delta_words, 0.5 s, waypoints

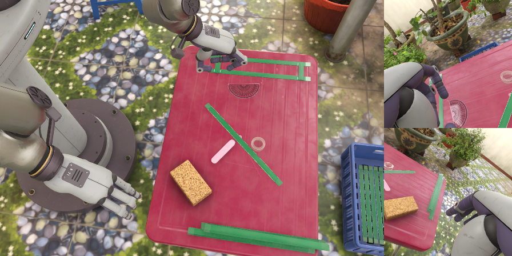R -223 695 195, 0 100 0, 93 0 -36, 106, tips 16 -12 136, 28 115 137, 5 116 138, -18 116 134. L 30 754 536, 3 100 -8, -100 2 -9, 17, tips 17 -23 116, 25 -77 114, 6 -36 99, -11 -31 88. Camera 1406, -5 90 44, 100 6 0

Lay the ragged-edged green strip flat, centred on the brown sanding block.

R tipaway 0 L left 7 down 52 near 29 tipnear 3 ccw 21 close 9t500495498i500503500m500500499r500500499
